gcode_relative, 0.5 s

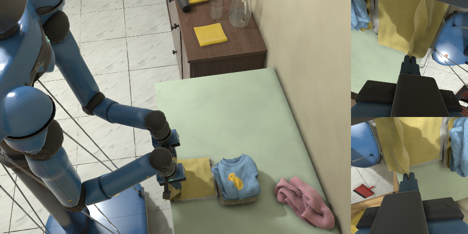R 418 -171 920, 21 3 -98, 98 -1 21, 2. L 417 -36 920, 21 -3 -98, -98 -1 -21, 3. Base. Camera 390 -767 2172, 4 58 -81, 99 -13 -5

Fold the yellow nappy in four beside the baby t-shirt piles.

T1 G91 G1 X22.4 Y1.0 Z-12.8 A0.0 B3.0 C0.0 S0.4
T2 G91 G1 X25.0 Y1.7 Z-12.8 A0.0 B3.0 C-0.4 S0.0
